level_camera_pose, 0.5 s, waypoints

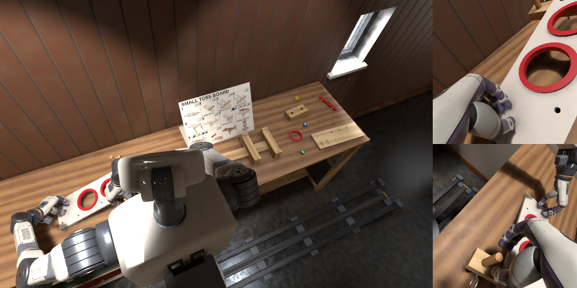R -343 1192 473, 26 95 14, -86 30 -41, 34, tips 15 22 124, 24 71 126, 6 71 125, -10 41 66, -21 40 59. L -650 1323 469, 26 96 13, -5 15 -99, 14, tips 15 -33 124, 21 -61 125, 4 -61 125, -12 -62 121, -27 -64 109. Base. Camera 1362, 5 84 55, 100 -6 0
R414798368526595514414530459034t500500500i500500500m500500500r500500500l500500500 L338831367526596513495515401014t500500500i500500500m500500500r500500500l500500500 B500500500

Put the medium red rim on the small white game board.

R425778375524596511410527466034t500501500l499500499 L337831367526596513494515401013t500501500i500499500m499499500
